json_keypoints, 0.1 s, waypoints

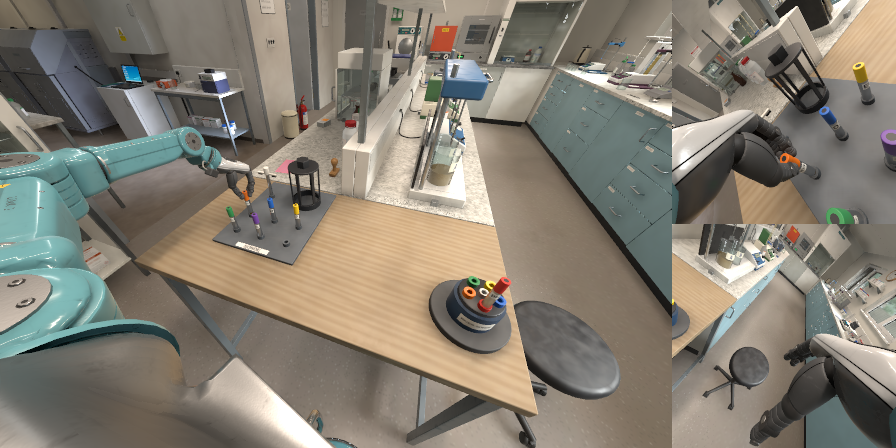R 415 -419 315, 0 0 -100, 100 0 0, 96, tips 15 -12 123, 21 106 124, 4 106 125. L 465 628 103, 0 0 -100, -100 0 0, 8, tips 15 -34 124, 24 -56 125, 7 -58 125. Base. Head 34 42. Camera 123 47 515, 62 42 -67, 56 -83 0
{"right": {"points": [414.8, -419.0, 435.2, 356.8, -419.1, 315.2, 472.8, -419.0, 315.2], "thumb": [15.0, -12.0, 123.1], "index": [21.2, 105.6, 124.3], "middle": [4.0, 106.3, 125.3]}, "left": {"points": [465.0, 628.4, 222.9, 450.7, 628.1, 102.9, 478.5, 628.0, 102.8], "thumb": [15.4, -34.5, 124.1], "index": [24.3, -56.4, 125.5], "middle": [6.8, -58.1, 125.5]}, "base": [0.0, 0.0, 0.000], "head": [0.592, 0.728]}

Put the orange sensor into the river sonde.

{"right": {"points": [414.8, -419.4, 435.2, 356.8, -419.5, 315.2, 472.8, -419.4, 315.2]}, "left": {"points": [464.9, 628.2, 255.7, 454.4, 627.9, 135.7, 474.4, 627.8, 135.6], "thumb": [16.1, -44.1, 120.9], "index": [23.0, -50.7, 123.6], "middle": [6.4, -52.5, 123.2]}, "base": [0.1, -0.2, 0.000], "head": [0.577, 0.729]}
